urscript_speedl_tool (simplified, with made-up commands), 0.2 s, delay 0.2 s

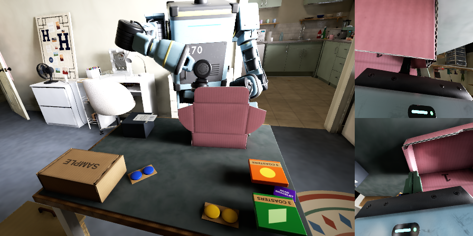R 54 330 655, -15 97 -19, 98 12 -18, 0. L 237 360 591, -9 66 -74, 98 -8 -19, 16. Base. Camera 419, -3 43 90, 100 6 0

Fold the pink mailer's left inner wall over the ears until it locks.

right: speedl(in_tool([0.000, 0.000, 0.000, 0.00, 0.00, 0.00]), a=5)
right: rq_move(243)
left: speedl(in_tool([0.000, 0.000, 0.000, -0.01, 0.00, -0.01]), a=5)
left: rq_move(242)
set_base([0.000, 0.000, 0.00])
